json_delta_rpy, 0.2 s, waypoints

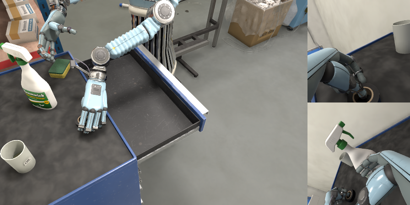R 518 -191 289, 30 95 -13, 88 -33 -34, 108, tips 16 23 126, 25 155 127, 7 155 127, -11 156 122, -28 156 103. L 725 -15 129, 25 -32 -91, -87 -48 -7, 12, tips 16 -77 126, 25 -105 127, 6 -105 127, -11 -99 122, -28 -102 106. Camera 1107 374 807, -62 -20 -76, -32 95 1

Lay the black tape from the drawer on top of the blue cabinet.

{"right": {"position": {"x": 0.1, "y": 0.0, "z": 0.0}}, "left": {"position": {"x": 0.3, "y": -0.4, "z": 17.7}, "rotation": {"roll": -0.1, "pitch": -0.1, "yaw": 0.0}, "grip": 0.27, "thumb": {"thumb_x": 0.0, "thumb_y": 11.0, "thumb_z": 0.0}, "index": {"index_x": 0.1, "index_y": -8.8, "index_z": 0.0}, "middle": {"middle_x": 0.0, "middle_y": -7.0, "middle_z": 0.0}, "ring": {"ring_x": 0.0, "ring_y": -14.0, "ring_z": 0.0}, "little": {"little_x": 0.0, "little_y": -13.0, "little_z": 0.0}}}
